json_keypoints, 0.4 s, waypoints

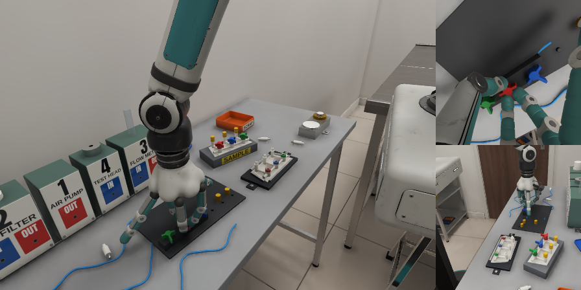R 486 185 39, 0 -1 -100, -97 23 0, 11, tips 0 -15 147, 113 -37 129, 8 10 148, -9 10 149, -112 -36 130. Camera 191 502 452, 47 -74 -49, -86 -51 -5
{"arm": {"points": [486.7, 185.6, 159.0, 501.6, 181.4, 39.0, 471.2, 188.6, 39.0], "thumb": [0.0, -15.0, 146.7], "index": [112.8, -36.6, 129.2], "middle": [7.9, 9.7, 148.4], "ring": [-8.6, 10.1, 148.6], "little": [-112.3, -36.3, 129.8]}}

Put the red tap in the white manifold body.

{"arm": {"points": [487.4, 185.3, 182.3, 496.7, 182.1, 62.3, 477.3, 187.0, 62.3], "thumb": [0.0, -12.0, 145.7], "index": [112.3, -36.6, 129.4], "middle": [3.6, 7.8, 147.0], "ring": [-4.7, 8.0, 146.8], "little": [-113.3, -36.4, 128.7]}}
